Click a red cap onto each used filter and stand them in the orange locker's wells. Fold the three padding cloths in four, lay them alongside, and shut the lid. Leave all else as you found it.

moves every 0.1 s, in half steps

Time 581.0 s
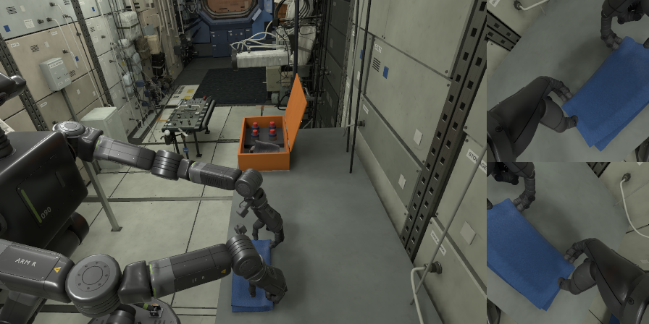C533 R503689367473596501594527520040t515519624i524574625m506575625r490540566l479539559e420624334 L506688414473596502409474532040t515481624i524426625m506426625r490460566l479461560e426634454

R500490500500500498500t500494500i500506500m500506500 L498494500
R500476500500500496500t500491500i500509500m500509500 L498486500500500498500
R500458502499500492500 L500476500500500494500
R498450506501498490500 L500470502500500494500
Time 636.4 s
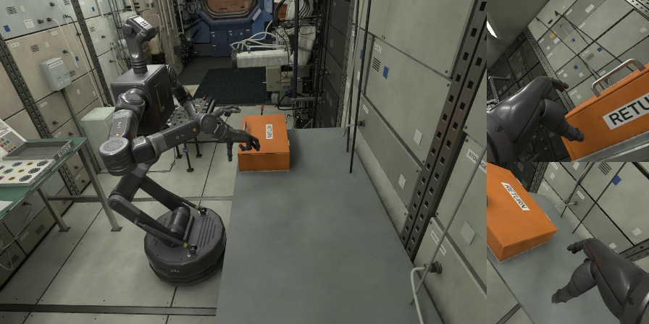C533 R490650495516598507592482536096t515488623i524605625m506607626r490540566l478539559e396613438 L476668615590543494457590503096t515512623i524395625m507394626r490460566l478461560e392658691

hold
R502510500
hold
hold
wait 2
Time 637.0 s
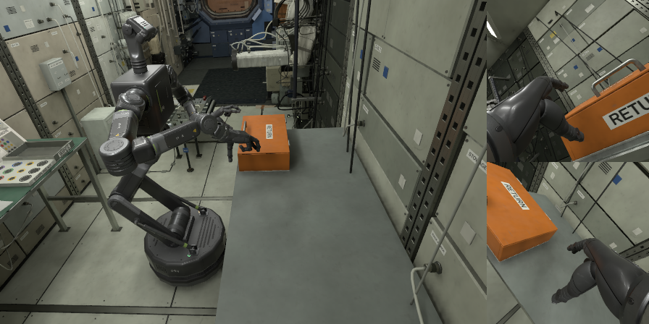C533 R491651494516598507592482536096t515488623i524605625m506607626r490540566l478539559e396613438 L476668615590543494457590503096t515512623i524395625m507394626r490460566l478461560e392658691

B497500500
B487500500
B473500500
B460500500
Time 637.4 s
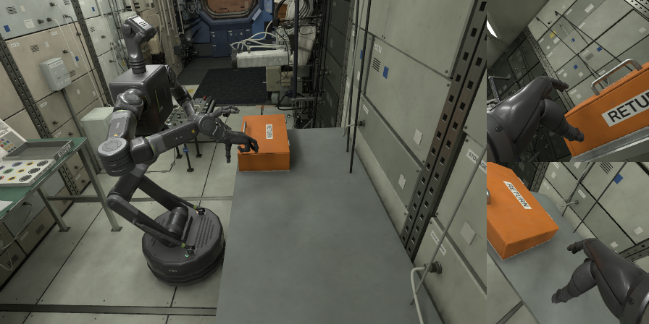C533 R487652495516599507592483536096t515488623i524605625m506607626r490540566l478539559e390613439 L472669615590544495456590503096t515512623i524395625m507394626r490460566l478461560e387658691

B454500500
B455500499
B461500499
B474500500
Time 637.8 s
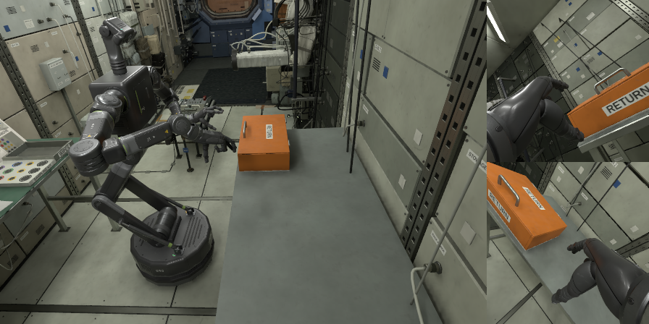C533 R465650496517598507592482536096t515488623i524605625m506607626r490540566l478539559e371613440 L450667616590543494457590503096t515512623i524395625m507394626r490460566l478461560e368658693

B489500500
hold
hold
hold
